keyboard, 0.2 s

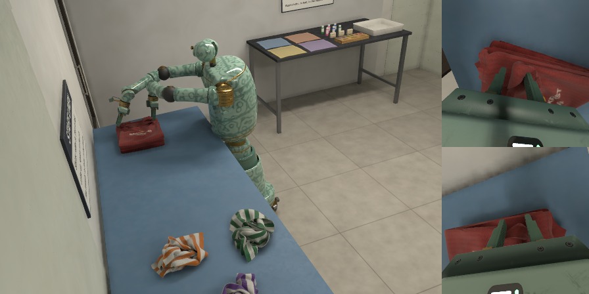R -767 1090 2214, -44 86 -27, -32 13 94, 40. L -546 1095 2281, -17 98 -4, 31 2 -95, 40. Base. Camera 1986, -5 51 86, 100 9 0

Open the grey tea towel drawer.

R> d2 r17 s1 i1 j1 L> d1 r18 s1
